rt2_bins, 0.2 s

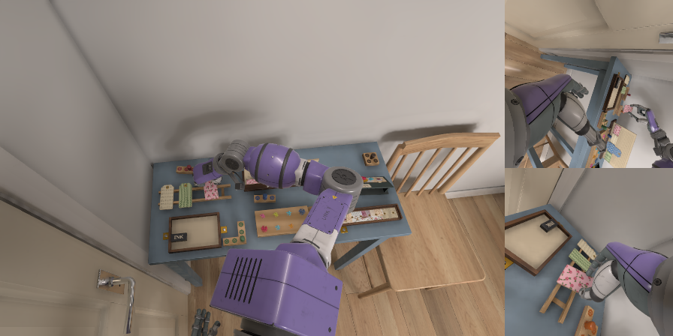R 355 -495 86, 8 -18 -98, 91 42 -1, 18, tips 15 23 124, 16 66 125, 7 45 64, -10 42 57. L 211 -111 65, 1 -99 14, -58 11 81, 96, tips 15 12 123, 21 -106 124, 4 -106 125, -13 -107 122. Base. Camera 89 -126 979, 14 -46 -88, -96 -29 0

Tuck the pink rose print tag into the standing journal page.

0 105 126 145 101 116 127 248 128 128 128 128 128 128 128 128 128 128 128 128 128 128 128 128 128 128 0 128 128 128 128 128 128 128 128 128 128 128 128 128 128 128
